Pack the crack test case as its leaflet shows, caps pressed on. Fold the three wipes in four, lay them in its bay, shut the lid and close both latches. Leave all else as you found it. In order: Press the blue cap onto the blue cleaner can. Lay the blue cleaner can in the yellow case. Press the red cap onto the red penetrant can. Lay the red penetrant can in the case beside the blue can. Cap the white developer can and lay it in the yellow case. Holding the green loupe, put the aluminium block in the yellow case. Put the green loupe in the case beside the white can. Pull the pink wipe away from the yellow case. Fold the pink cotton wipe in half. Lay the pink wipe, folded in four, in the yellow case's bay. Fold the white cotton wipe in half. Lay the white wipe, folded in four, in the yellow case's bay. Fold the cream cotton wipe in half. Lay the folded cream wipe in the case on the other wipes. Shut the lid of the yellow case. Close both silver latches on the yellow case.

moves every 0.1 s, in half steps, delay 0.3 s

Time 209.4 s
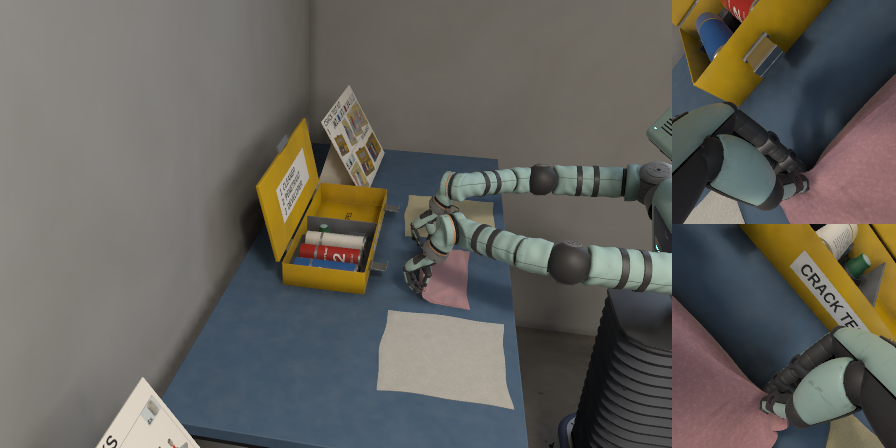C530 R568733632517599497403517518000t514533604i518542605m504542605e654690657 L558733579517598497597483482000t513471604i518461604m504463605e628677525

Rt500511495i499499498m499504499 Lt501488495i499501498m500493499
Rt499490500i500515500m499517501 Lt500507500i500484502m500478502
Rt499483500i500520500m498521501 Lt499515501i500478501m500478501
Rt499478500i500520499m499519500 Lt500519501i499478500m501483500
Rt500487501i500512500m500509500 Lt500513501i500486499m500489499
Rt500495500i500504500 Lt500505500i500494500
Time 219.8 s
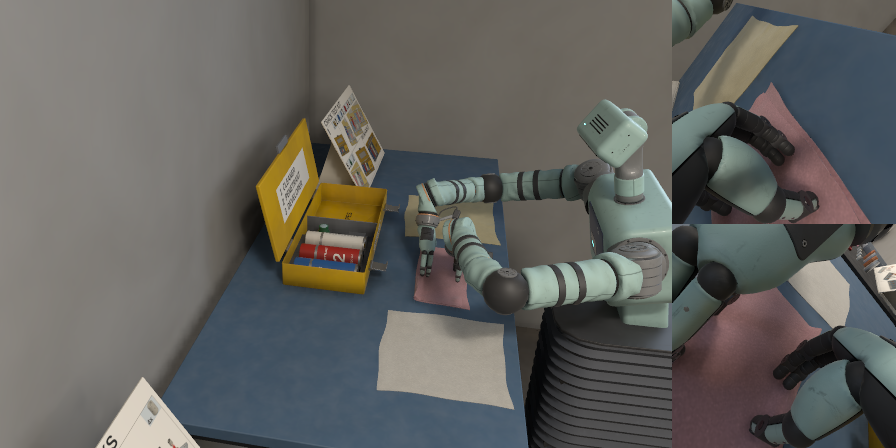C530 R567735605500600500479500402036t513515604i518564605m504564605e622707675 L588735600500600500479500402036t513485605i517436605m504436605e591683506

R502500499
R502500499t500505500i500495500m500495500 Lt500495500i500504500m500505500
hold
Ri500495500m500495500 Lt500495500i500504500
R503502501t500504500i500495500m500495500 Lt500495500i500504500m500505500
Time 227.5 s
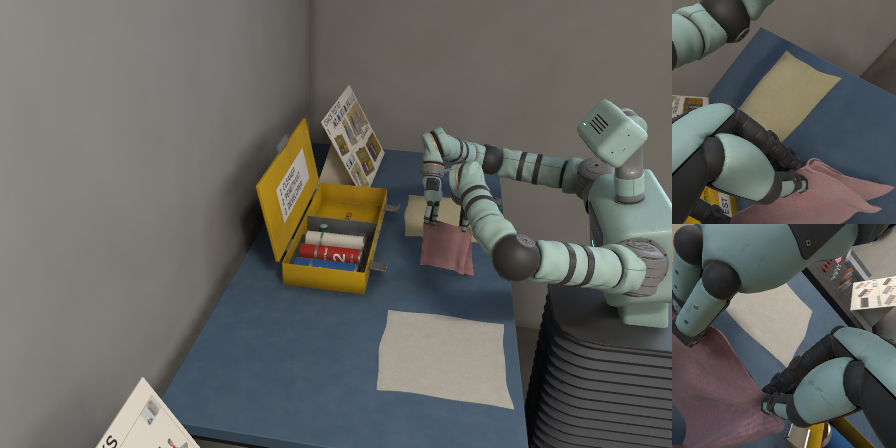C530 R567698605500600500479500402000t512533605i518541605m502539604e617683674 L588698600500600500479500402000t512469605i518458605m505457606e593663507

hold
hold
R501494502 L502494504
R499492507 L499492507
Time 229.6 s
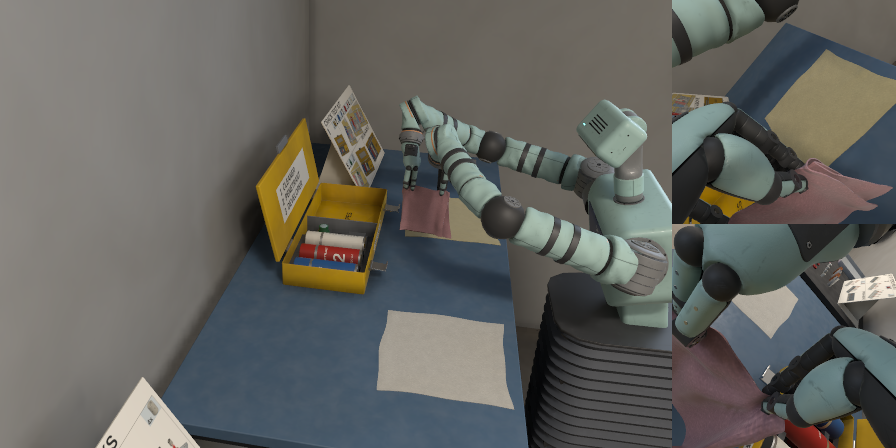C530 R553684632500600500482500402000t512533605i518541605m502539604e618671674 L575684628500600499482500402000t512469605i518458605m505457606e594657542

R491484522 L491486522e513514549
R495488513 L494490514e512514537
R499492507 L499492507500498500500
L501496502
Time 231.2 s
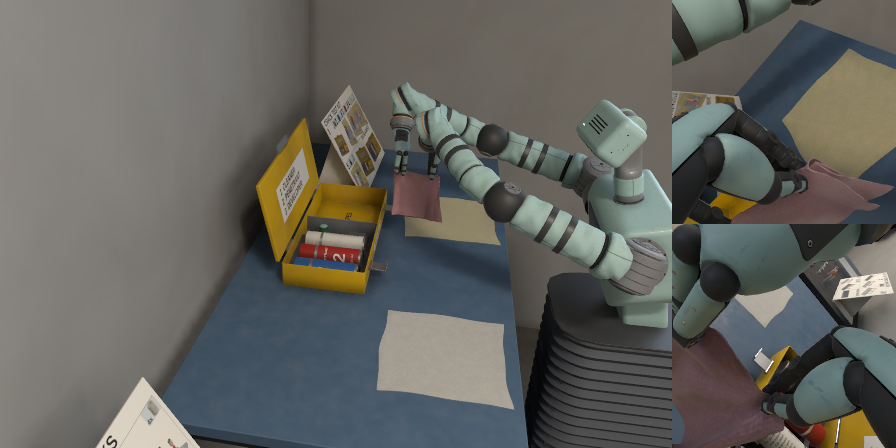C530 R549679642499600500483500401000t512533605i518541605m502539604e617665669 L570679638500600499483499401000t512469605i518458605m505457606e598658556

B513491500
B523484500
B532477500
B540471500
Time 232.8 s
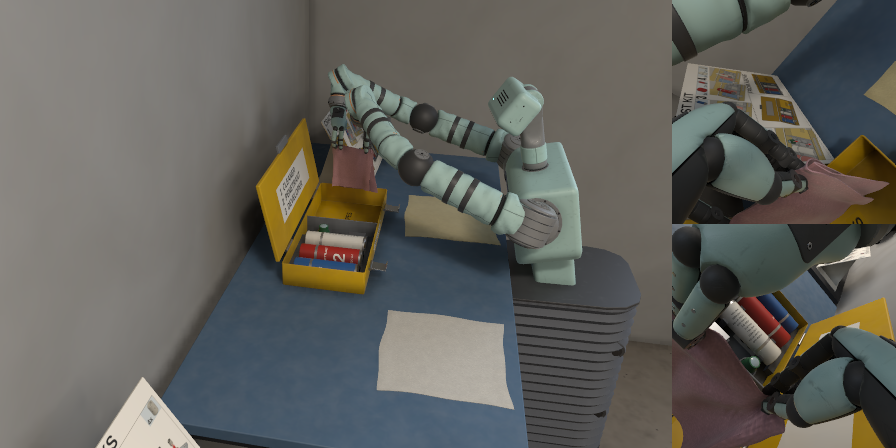C530 R504680688500600500483500401000t512533605i518541605m502539604e572665715 L525680685500600499483499401000t512469605i518458605m505457606e553657602

hold
hold
hold
hold
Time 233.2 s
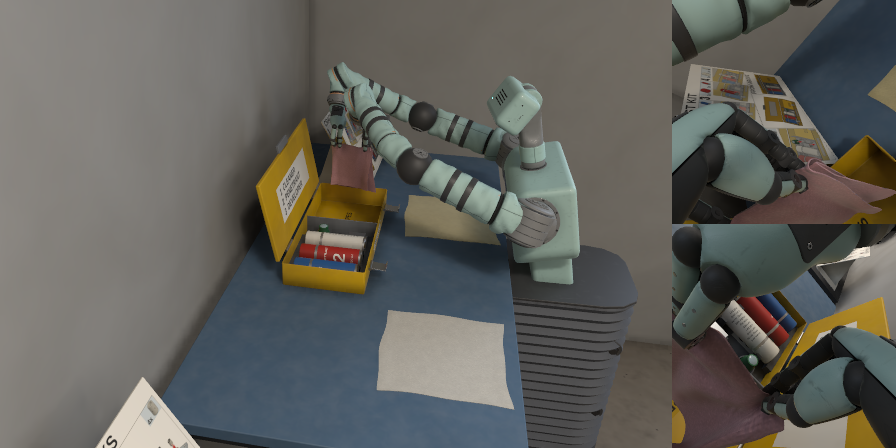C530 R505678688499600500483500401000t512533605i518541605m502539604e572665715 L526679684500600500483500401000t512469605i518458605m505457606e554658602

hold
hold
hold
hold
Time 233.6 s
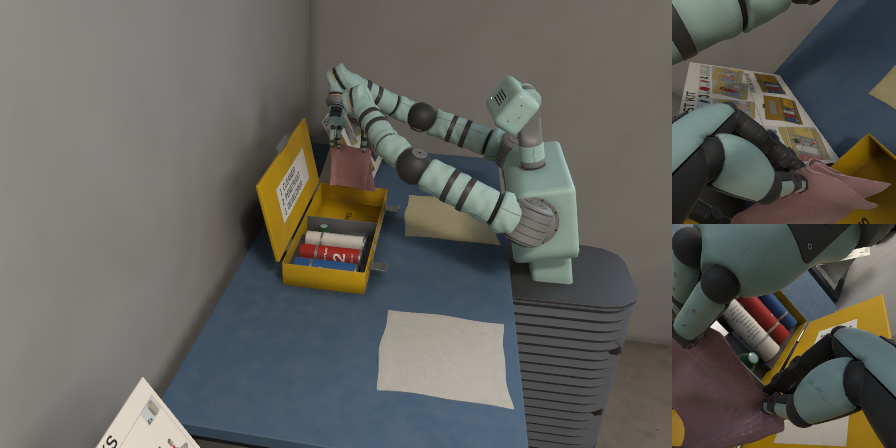C530 R504679688499600500483500401000t512533605i518541605m502539604e572665715 L525680685500600499483499401000t512469605i518458605m505457606e554658603

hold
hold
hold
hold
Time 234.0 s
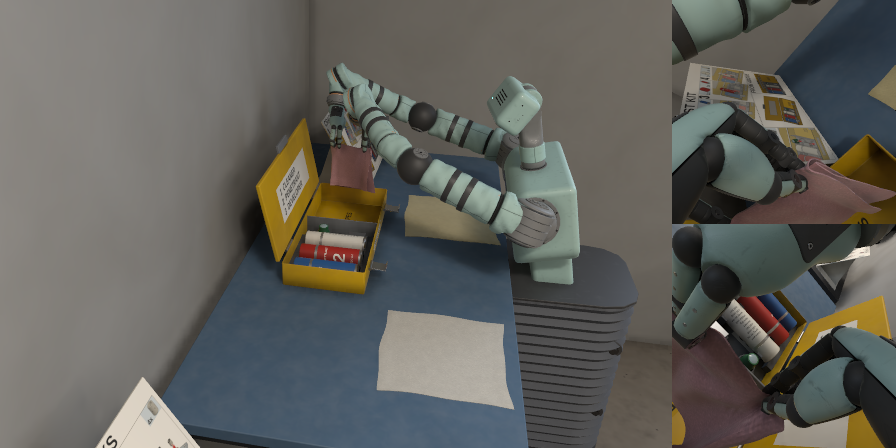C530 R504679688499600500483500401000t512533605i518541605m502539604e572665715 L525679685500600499483499401000t512469605i518458605m505457606e554658603

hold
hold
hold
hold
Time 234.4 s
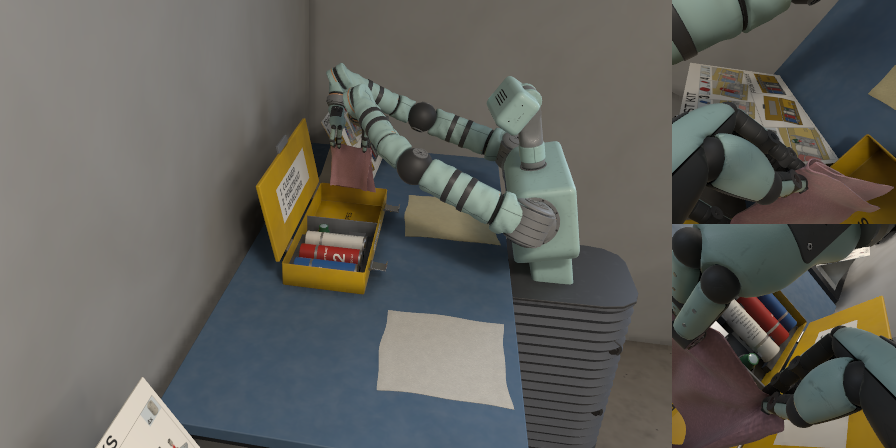C530 R504679688499600500483500401000t512533605i518541605m502539604e572665715 L525679685500600499483499401000t512469605i518458605m505457606e554658603

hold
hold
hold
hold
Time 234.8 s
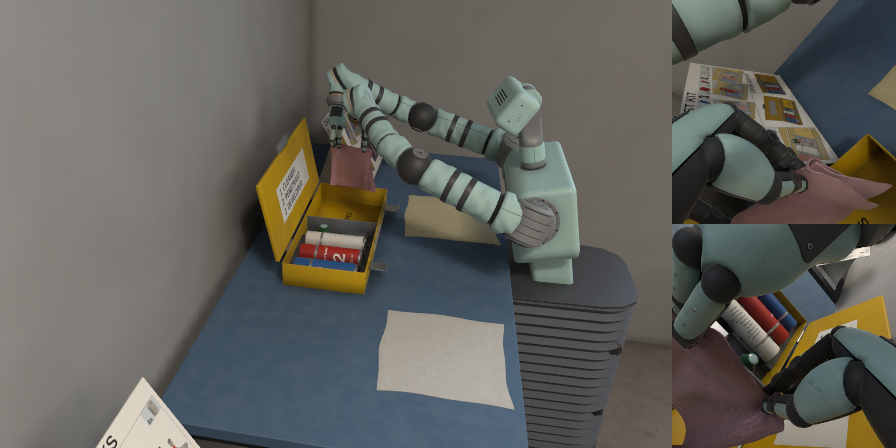C530 R504679688499600500483500401000t512533605i518541605m502539604e572665715 L525679685500600499483499401000t512469605i518458605m505457606e554658603

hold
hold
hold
R505500497 L503500496
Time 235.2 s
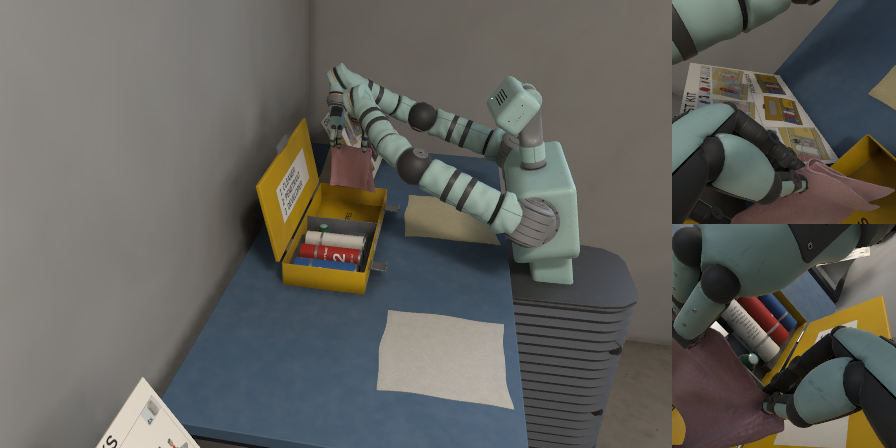C530 R504679688499600500483500401000t512533605i518541605m502539604e572665715 L525679685500600499483499401000t512469605i518458605m505457606e554658603

R506504499 L505504497
R506512499 L506512499
R507518501 L504518500
R506526504 L504526500
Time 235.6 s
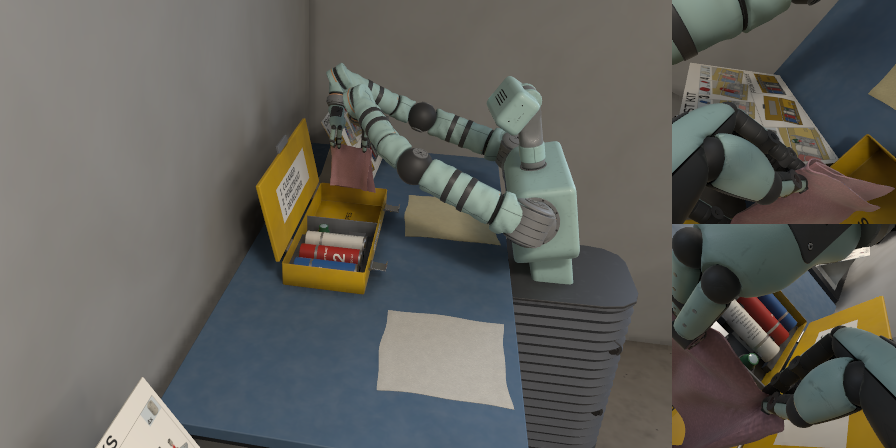C530 R505680688499600500483500401000t512533605i518541605m502539604e572666716 L525680685500600499483499401000t512469605i518458605m505457606e553658602

R506532504 L507532501
R508534503 L507534501
R506534504 L508534503503500501500
R507534505502502499500 L506534504
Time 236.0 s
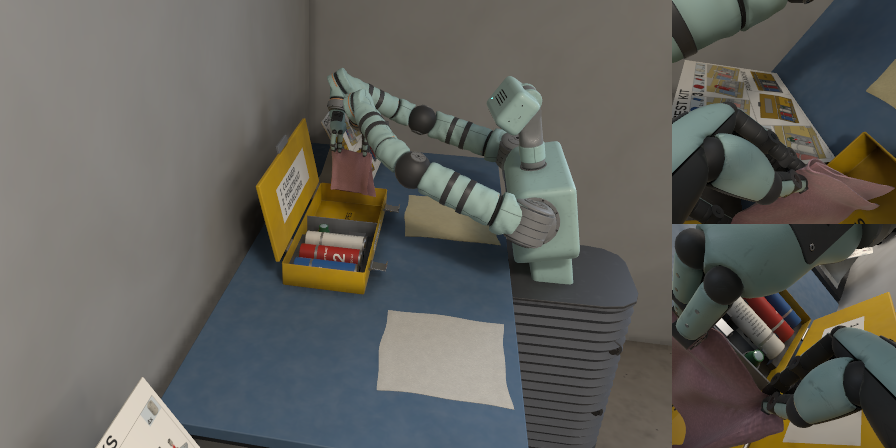C530 R505685689499600500483500401000t512533605i518541605m502539604e573671720 L526685686500600499483499401000t512469605i518458605m505457606e552662601

R508532507 L505532506504500498500
R506532508504500498500 L505532506505500497500
R504532507505500497500 L504530504506500499500
R504528498508500498500 L504528498509500500500
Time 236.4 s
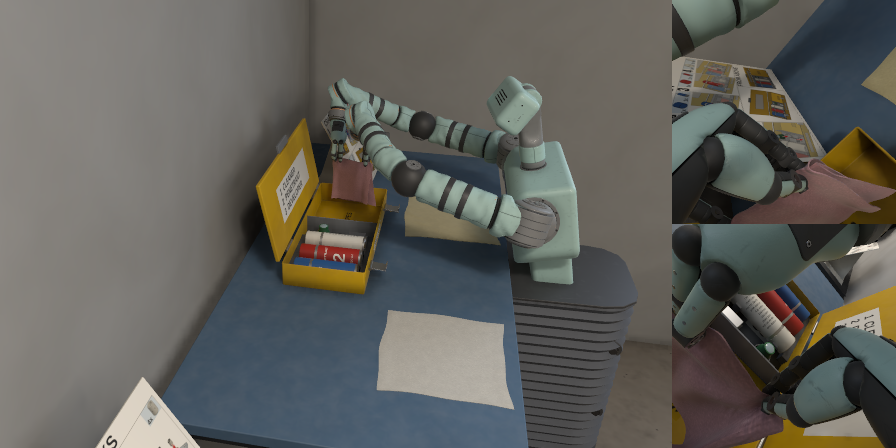C530 R506693691500600501482501402000t512533605i518541605m502539604e575677724 L527694687500600500483500401000t512469605i518458605m505457606e550667600

R502528490511500499500 L501528488511500499500
R500526482513500498500 L500526478513500498500
R498524474514500497500 L500524473514500497500e486532458
R498524470513500498500 L499526471512500496500e488530461
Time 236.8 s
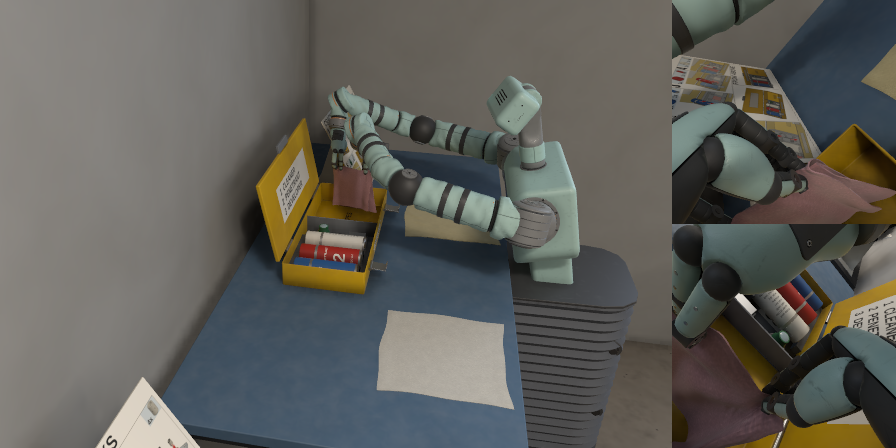C530 R506701692501600506483506402000t512533605i518541605m502539604e575680724 L527701688501600506483506402000t512469605i518458605m505457606e548673596

R499524471509500500500 L499526471508502498500
R498526474506500499500 L497526472505502497500
R498524474504500498500 L497524472504500498500
R499526471504500500500 L499526471504500498500
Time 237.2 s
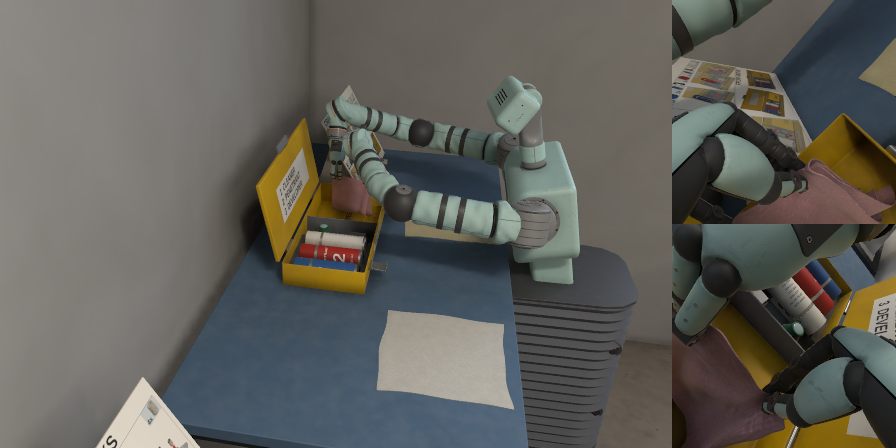C530 R505707687503599515483515403000t512533604i518541605m502539604e573682721 L527708683503599515483515403000t512469605i518458605m505457606e545679586

R499526471 L497526472
R498524474502500499500 L498526474502500499500
R498524474502500499500 L498526474
R498526474 L498524474
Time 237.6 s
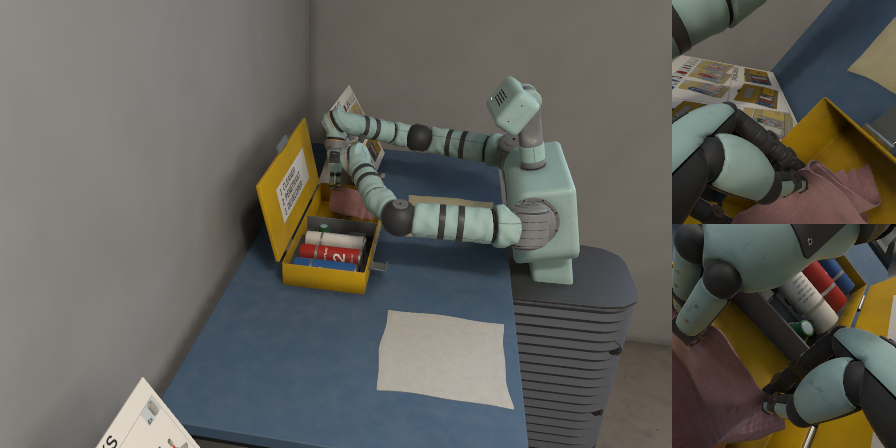C530 R504714681503598519483519403000t512533604i518541605m502539604e571685718 L525714678504598518483519403000t512469605i518458605m505457606e544685579

R499528476498500501500 L498526474
R499526476496500502500 L499526476496500502500
R498526479495500503500 L498526479494500501500
R499526480492500502500 L498528479492500502500
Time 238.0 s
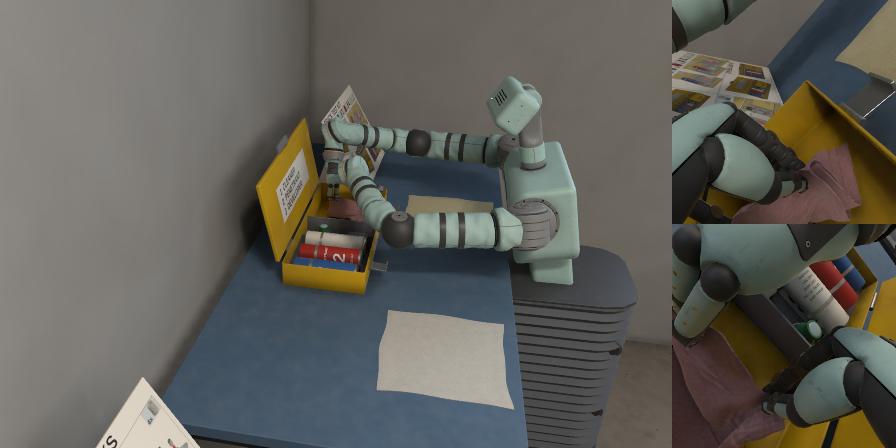C530 R503720676504598519483520403000t512533604i518541605m502539604e570688714 L524720672504598519483519403000t512469605i518458605m505457606e544690574

R499526480492500502500 L498528479492500502500
R500524482493500504500 L500524482494500501500
R501518488495500503500 L503518487494500501500
R504512494496500500500 L503510492
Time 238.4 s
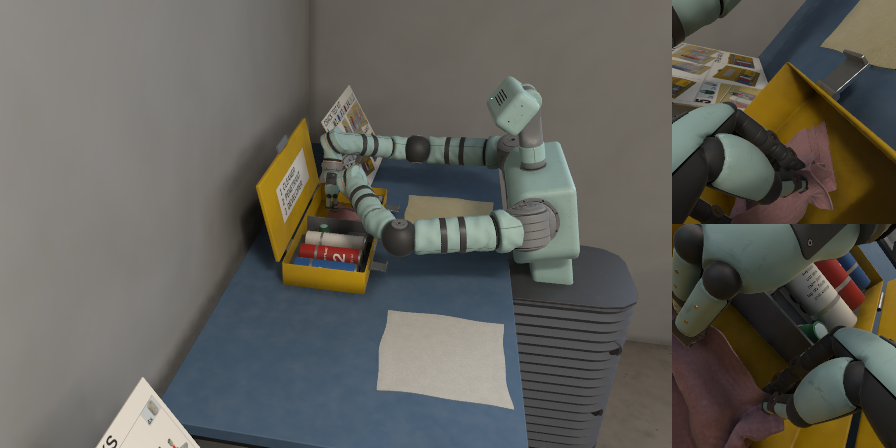C530 R502727671503599515483515403000t512533604i518541605m502539604e570693712 L523727667503599514483515403000t512469605i518458605m505457606e544692571

R503506496 L502506495496500502500
R501500497498500501500
R502498499
hold
